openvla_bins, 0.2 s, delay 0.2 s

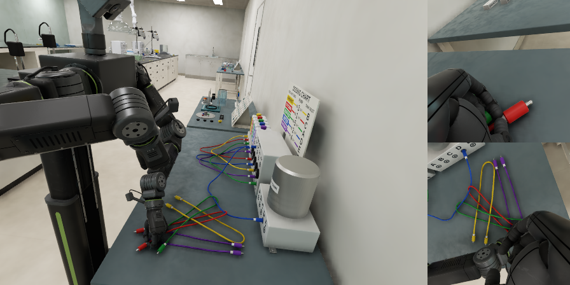R -136 18 568, -22 -11 97, 33 93 18, 11, tips 15 23 90, 14 56 92, 5 37 62, -8 34 55, -18 33 50. L -217 336 733, -34 92 17, -64 -37 67, 0, tips 15 -32 90, 16 -45 91, 5 -37 54, -8 -36 48, -18 -34 44. Base. Camera 628, 9 -91 -41

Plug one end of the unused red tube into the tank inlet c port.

128 128 128 128 128 128 35 128 128 128 128 128 128 128 128 128 128 128 128 128 128 128 130 105 118 128 128 128 2 128 133 132 127 124 131 128 128 128 128 128 128 128 128 128 128 128 128
